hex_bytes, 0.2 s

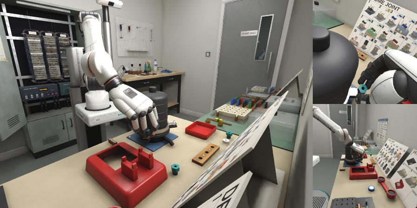R -41 272 565, 13 96 23, 84 1 -54, 21, tips 22 45 177, 34 88 179, 9 87 178, -14 57 94, -31 56 84. Base. Camera 361, 0 29 96, 100 -1 0

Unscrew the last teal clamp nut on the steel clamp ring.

8007F47FD8188037AFE18802826803801835800800800800800800800800800800800800800
